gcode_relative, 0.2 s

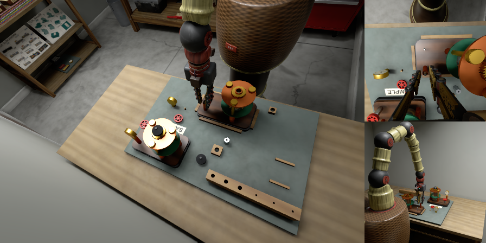R 487 107 108, 1 1 -100, -37 93 1, 24. Base. Camera 753 421 668, -22 -47 -85, -72 67 -19

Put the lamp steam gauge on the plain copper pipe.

G91 G1 X-0.4 Y-0.1 Z23.1
